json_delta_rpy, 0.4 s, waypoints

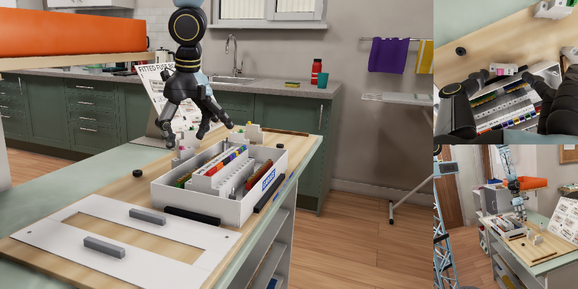R 601 -319 110, 3 -19 -98, -80 -59 9, 69, tips 0 -47 176, 30 123 159, 0 45 178, -30 125 157. Camera 584 564 352, -7 -96 -29, -100 7 2

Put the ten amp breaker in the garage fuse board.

{"arm": {"position": {"x": 0.1, "y": -0.1, "z": -26.1}, "rotation": {"roll": -0.4, "pitch": 0.3, "yaw": 0.0}, "grip": 0.28, "thumb": {"thumb_x": 0.0, "thumb_y": 14.6, "thumb_z": 0.1}, "index": {"index_x": 0.0, "index_y": 2.5, "index_z": -2.4}, "middle": {"middle_x": 0.0, "middle_y": -13.6, "middle_z": 0.1}, "ring": {"ring_x": 0.0, "ring_y": -0.5, "ring_z": -0.3}}}
